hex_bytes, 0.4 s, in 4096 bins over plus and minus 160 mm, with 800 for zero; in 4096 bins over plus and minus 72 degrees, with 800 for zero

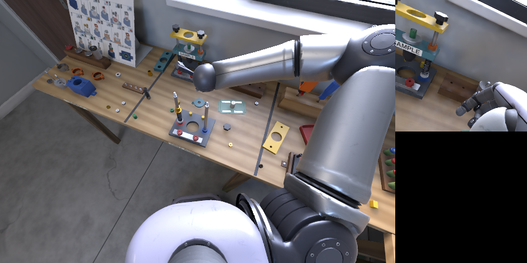R 17 450 432, -32 91 26, 63 0 78, 25, tips 13 13 105, 13 65 105, 5 36 62, -8 34 55. Base. Head -6 63. Camera 616, 0 89 45, 100 0 0

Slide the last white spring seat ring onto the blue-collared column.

8087F8803800800800B048008008008008008008008008008008008008579F67D3800800
